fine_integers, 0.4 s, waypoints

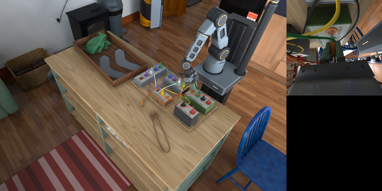R 334 36 130, -11 50 -86, -98 -19 1, 13. Base. Camera 1293 562 1171, -45 -50 -74, -75 66 1
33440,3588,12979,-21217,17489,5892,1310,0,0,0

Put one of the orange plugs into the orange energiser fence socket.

36121,3969,13466,-21222,17469,5893,0,1,1,0
